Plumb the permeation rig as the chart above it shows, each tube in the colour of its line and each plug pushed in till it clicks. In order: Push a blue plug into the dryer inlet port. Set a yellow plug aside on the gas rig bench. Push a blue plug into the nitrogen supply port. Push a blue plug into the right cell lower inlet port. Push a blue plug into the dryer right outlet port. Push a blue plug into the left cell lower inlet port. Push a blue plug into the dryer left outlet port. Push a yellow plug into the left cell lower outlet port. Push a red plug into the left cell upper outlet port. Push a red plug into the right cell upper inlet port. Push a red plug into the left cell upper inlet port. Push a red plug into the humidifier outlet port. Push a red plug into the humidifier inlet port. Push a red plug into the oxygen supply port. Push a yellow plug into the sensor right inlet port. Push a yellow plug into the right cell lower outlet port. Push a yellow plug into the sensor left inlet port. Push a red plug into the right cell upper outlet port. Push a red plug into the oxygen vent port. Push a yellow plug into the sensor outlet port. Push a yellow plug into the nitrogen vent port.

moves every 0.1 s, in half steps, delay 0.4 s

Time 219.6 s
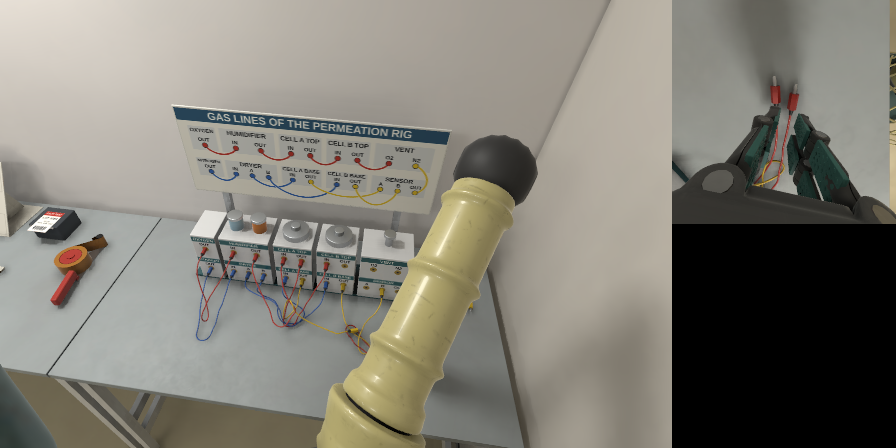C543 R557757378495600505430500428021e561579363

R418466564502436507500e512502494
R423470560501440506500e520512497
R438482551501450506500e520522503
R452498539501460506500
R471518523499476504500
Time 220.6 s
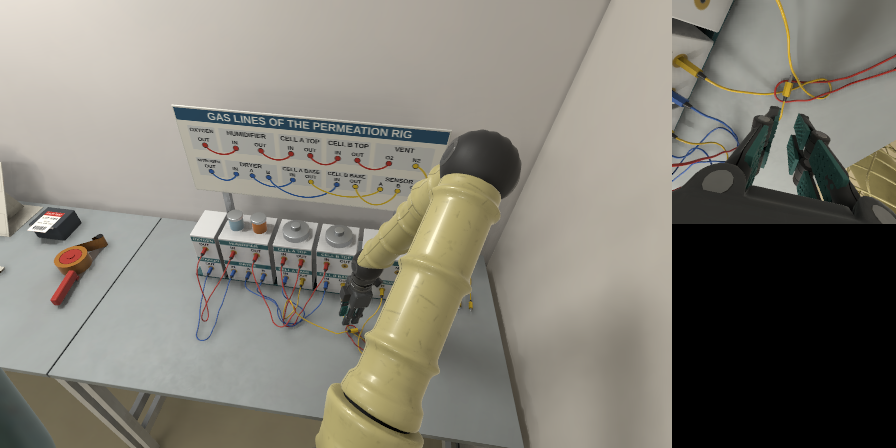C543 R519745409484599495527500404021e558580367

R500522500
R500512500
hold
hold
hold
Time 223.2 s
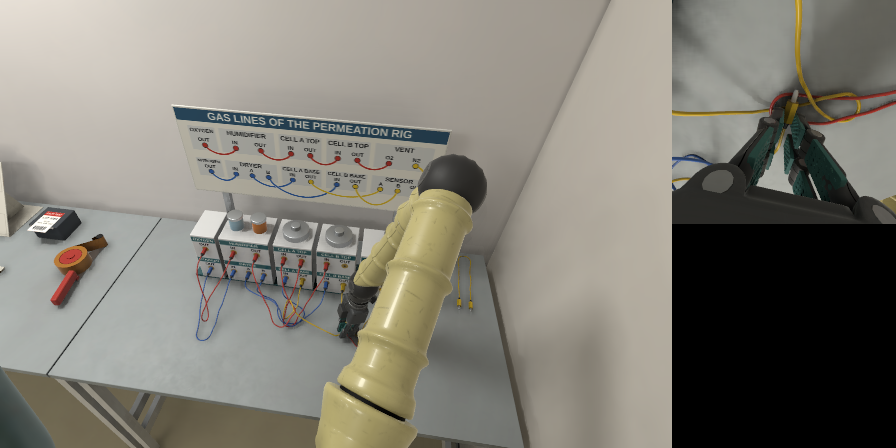C543 R518767409484599495528500404012e554598378

R500492500
R498482499
R493474490500506500500
R483472480501514498500
R467480463500528497500
R456492448500538497500
R451500439501544496500
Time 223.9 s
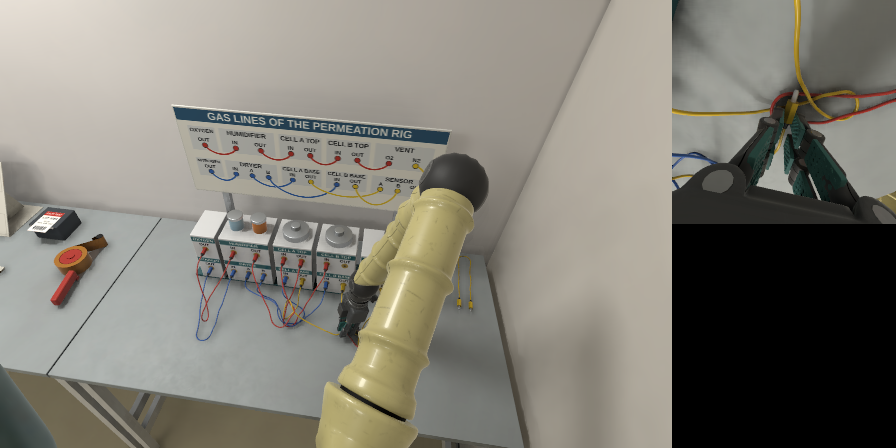C543 R518766409484599495528500404012e555596377

R452504437499546494500
R460510446498540496500
R471518459498530499500
R485524477500516500500
R493526492500506500500
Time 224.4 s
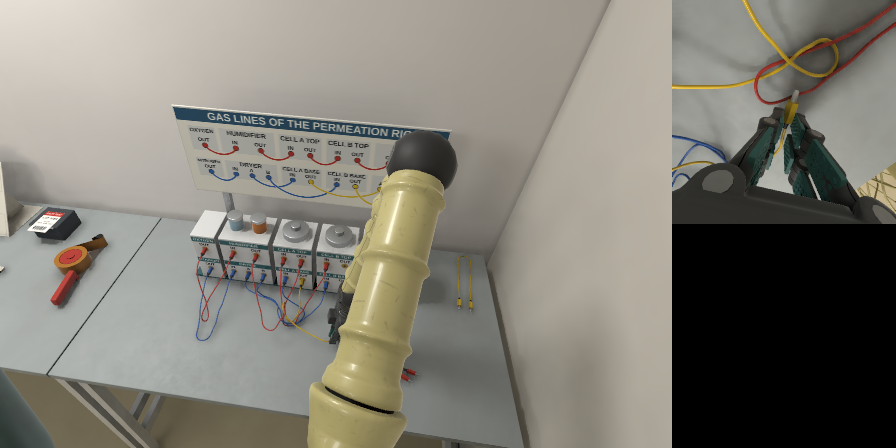C543 R509762398485599500499500400012e536587381

R496518499
R498510499
R498504499
R498502499500500500514
R500500500500500500513
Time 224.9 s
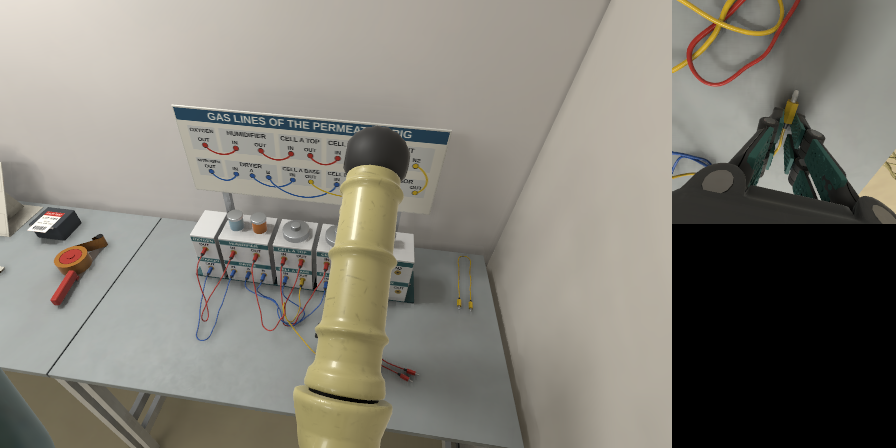C543 R503766389488599503476500403012e521589386

hold
hold
hold
hold
hold
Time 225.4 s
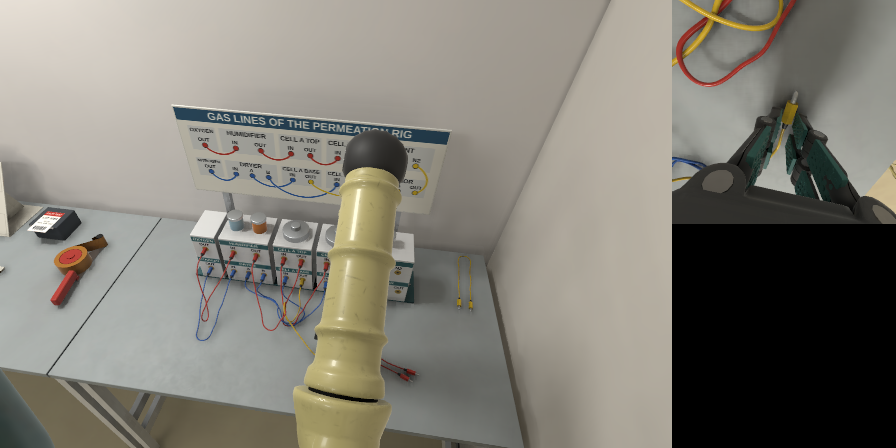C543 R502769389488599503476500403025e521591387

hold
R494500501498498489500
R487500501495496476500
R482502501493494472500
R483508500497496480500
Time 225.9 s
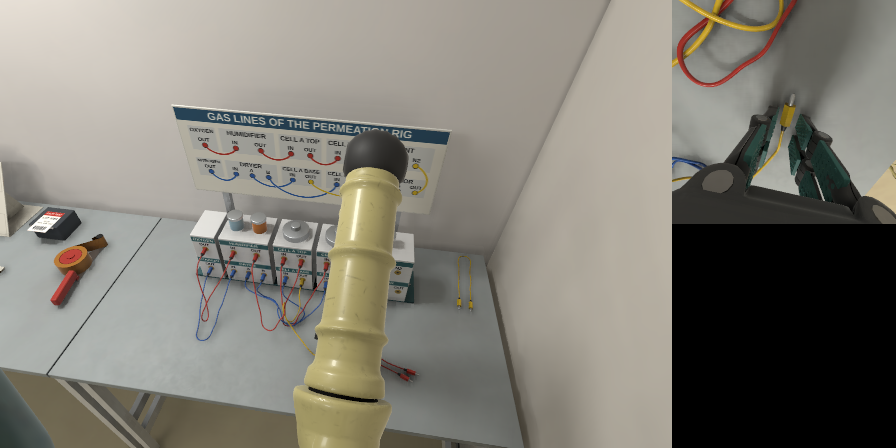C543 R502769389488599503476500403025e521591387

R488512499499498492500
R499510502
R502506501500500500475
hold
hold
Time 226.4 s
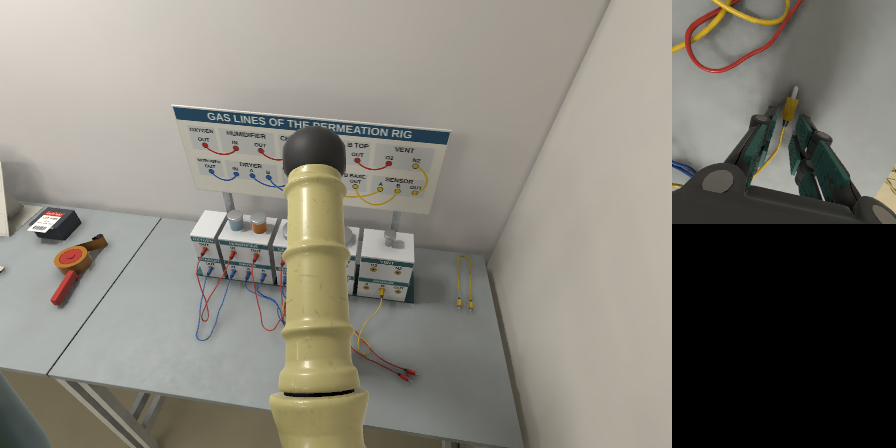C543 R499769390503600499479500402025e493591388

hold
hold
hold
hold
R500494500
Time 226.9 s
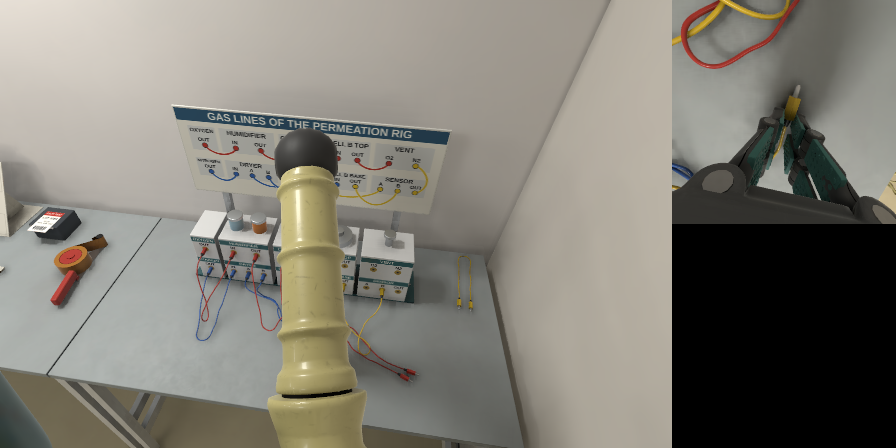C543 R499770390504600499479500402012e491592389

R500482500
R500458500
R501438498
R504426501500494500500
R509428504500488500500
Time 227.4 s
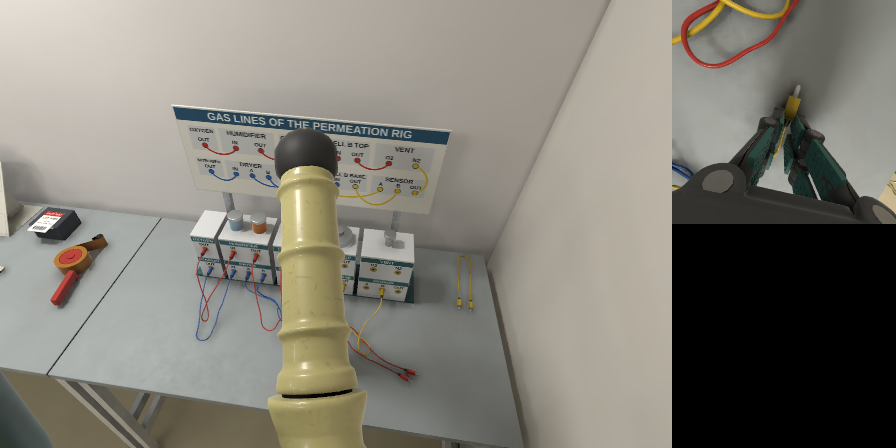C543 R499770390504600499479500402012e490592388

R522440511500476500500
R537456517500462500500
R552474524498448499500
R561488528498438499500
R566494531500432500500
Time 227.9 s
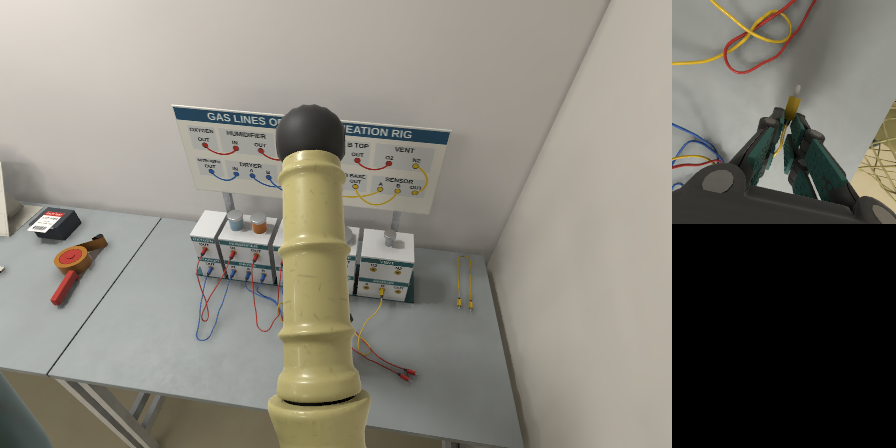C543 R500754390504600500484501401012e494576380

R570494534500432500500
R571494535501432498500
R564496537503432500500
R552500544503432500500
R540506550501432498500
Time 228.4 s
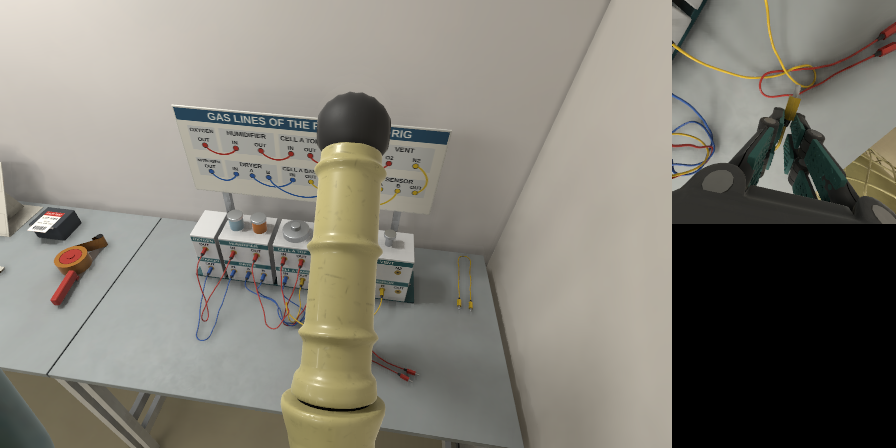C543 R514747397503600501534500406012e512570376

R525510558501436498500
R513516564501440498500
R505522564501452498500
R505526558500466500500
R503526547502480501500e538550508
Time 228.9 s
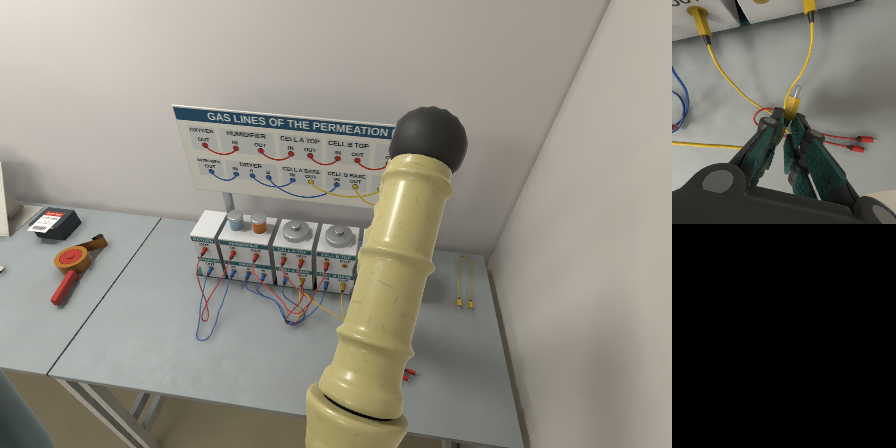C543 R530747407502600503581500441012e540574371

R503522537502492501500
R503516522
R501510513
hold
R497500500
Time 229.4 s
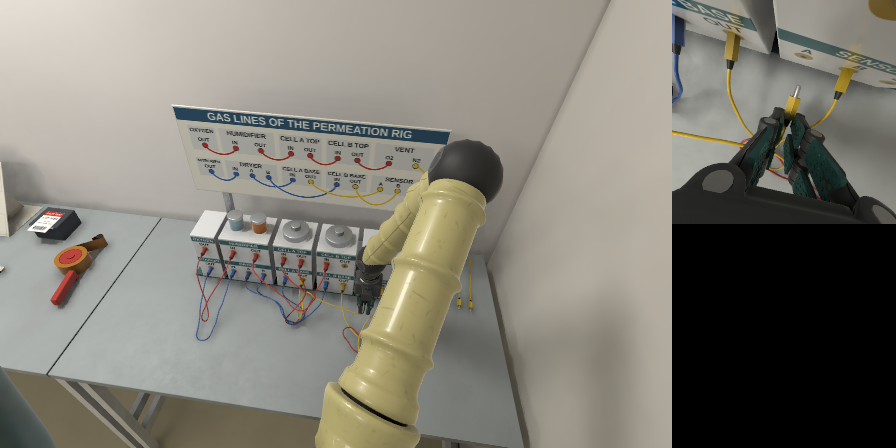C543 R533753424501600503599500483012e557588372

hold
hold
hold
R500498507497498500500
R501496516493496500500
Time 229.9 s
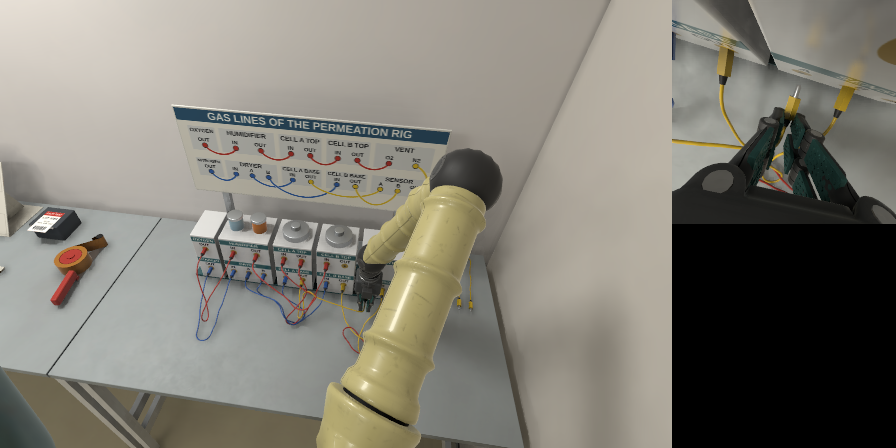C543 R534756428500600504599500484012e558592374

R504496518
R503500517
R500500510508500499500
R498500506517500497500
R498500509514500498500
R501498513
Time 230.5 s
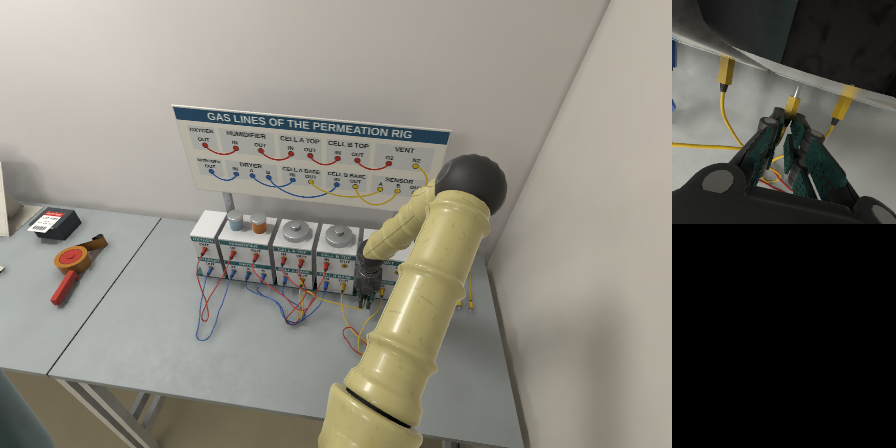C543 R534756431500600500599500486012e560595373

R503498517504500501500
R502498521
Re499504502
hold
R498496503
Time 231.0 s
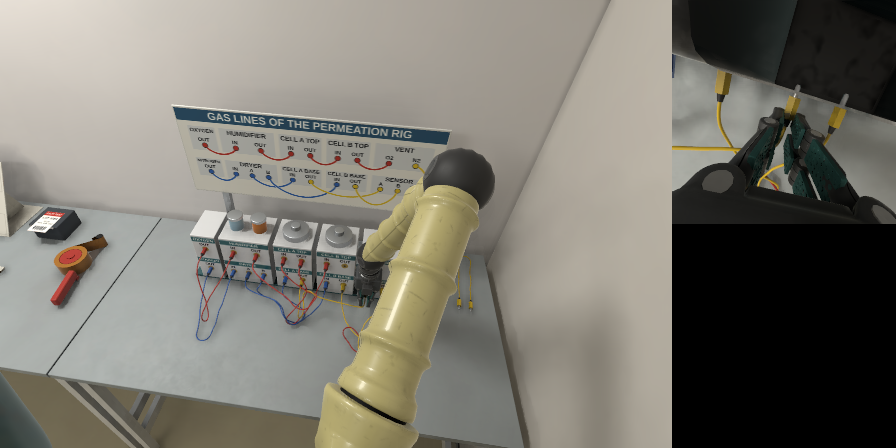C543 R534756433501600507599500485012e556593375

R497496498501498498500
hold
R498496496
hold
hold
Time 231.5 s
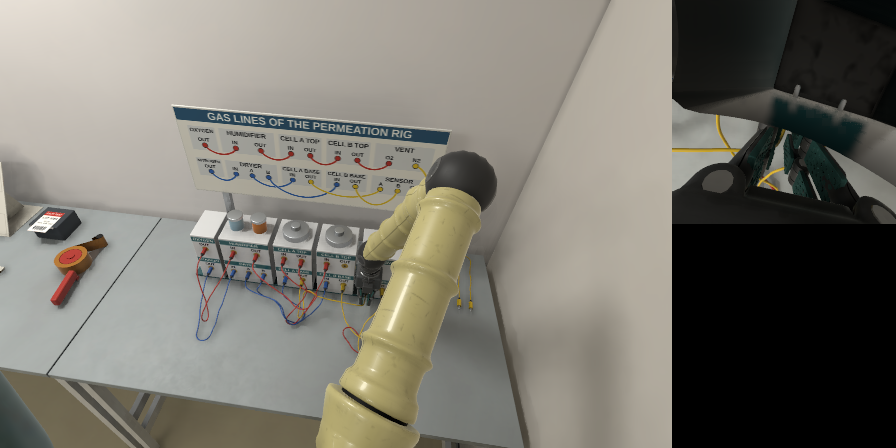C543 R535756435501600508599500485012e556594375

R498498496500500500514
hold
hold
hold
R498496499
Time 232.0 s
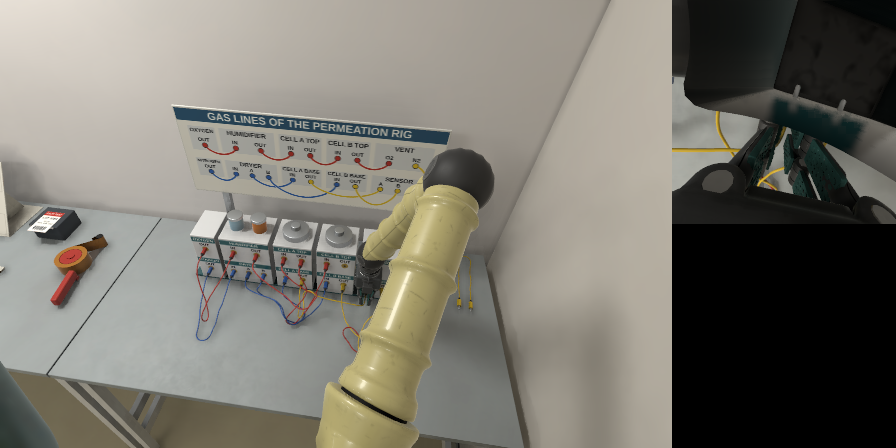C543 R535756435502600508599500485012e555593375

R498490499e513498492
R498482496e514490488
R496472495e507482488
R494462495
R492456494
R493458492
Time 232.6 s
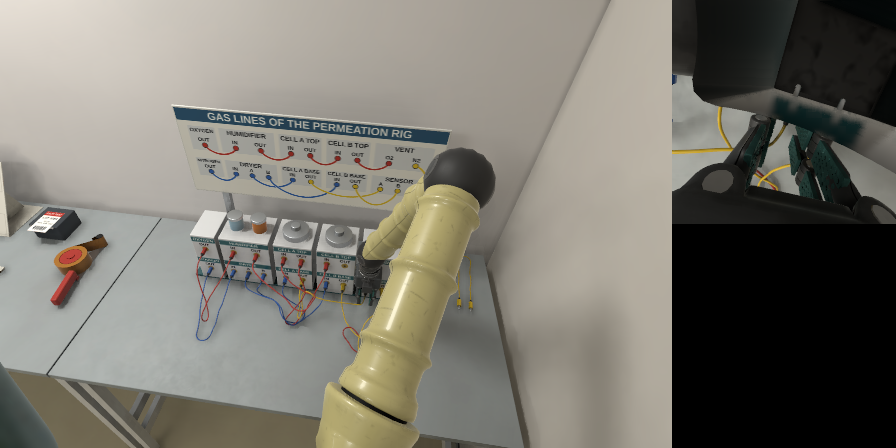C543 R534755434502600508599500485026e556593375

R493466492
R495480496
hold
hold
hold
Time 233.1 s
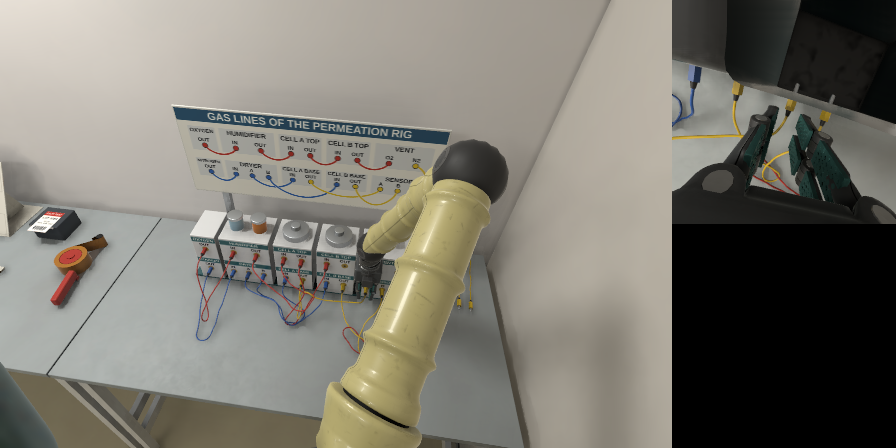C543 R534746433502600508599500485026e557586370

hold
R497490490500500500495
R496484482
R498480469500506500500
R499478454500516500500
